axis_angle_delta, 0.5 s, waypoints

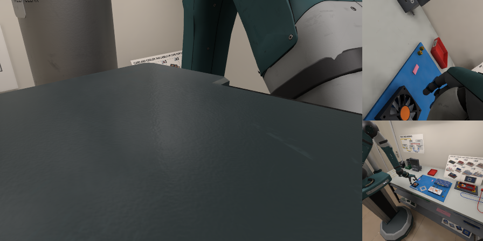R 287 367 55, 30 -5 -95, 16 99 0, 57, tips 15 -3 124, 15 96 125, 6 44 74. Base. Camera -142 24 478, 72 55 -43, 61 -79 2

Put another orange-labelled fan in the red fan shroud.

position: -0.1 0.0 -3.1; rotation: -0.21 0.46 0.86 0.3; gripper: 5.7; thumb: 0.0 0.0 0.0; middle: 0.0 0.0 0.0
base: 0.0 0.0 0.0
